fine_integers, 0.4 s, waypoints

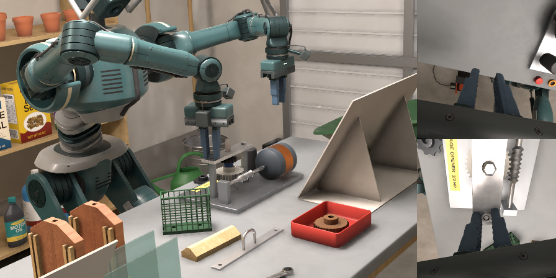R 468 -74 127, 0 1 -100, 97 26 1, 16. L 409 322 171, 0 0 -100, -1 -100 0, 23. Base. Camera 1487 -1333 625, -61 75 -27, 78 62 -6
46825,-7419,12685,19082,24950,117,1570,40860,32248,17087,-31373,99,68,2322,0,0,0

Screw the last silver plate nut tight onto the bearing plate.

46802,-7402,12702,15106,27555,127,2734,40874,32241,17098,-31376,123,66,2322,-4,2,0
